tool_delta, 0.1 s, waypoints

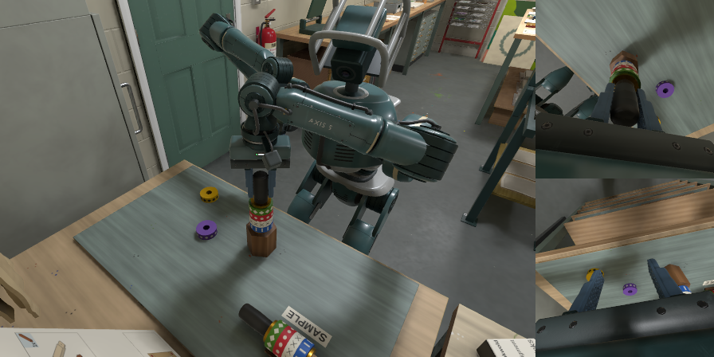R -7 442 690, -15 97 -21, 81 0 -59, 66. L -14 406 478, 0 100 0, -100 0 -2, 31. Base. Camera 1456, 0 62 79, 100 0 0

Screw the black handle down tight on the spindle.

R500500500501500500500 L500500499500499570488 B500500500
